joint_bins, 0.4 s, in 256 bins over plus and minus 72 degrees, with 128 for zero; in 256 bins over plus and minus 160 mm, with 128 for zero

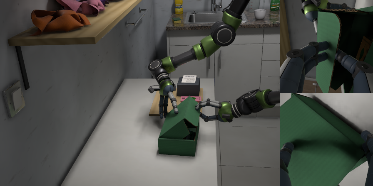R joints 7 21 48 67 -100 55, 531 -95 109, -1 55 -83, 29 -79 -53, 126, tips 0 -73 146, 12 71 147, -12 76 145. L joints -60 -15 78 -71 -37 93, 411 -43 144, 95 -30 12, 12 -4 -99, 2, tips 0 16 145, 12 -4 145, -12 -3 144. Torso joints 768. Base. Camera 719 1266 822, -4 -91 -40, -99 8 -8

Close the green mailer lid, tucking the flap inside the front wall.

127 125 134 129 133 132 232 128 128 128 128 128 128 128 125 129 131 129 128 133 131 121 22 128 142 133 128 109 133 128 109 132 128 128 128 128
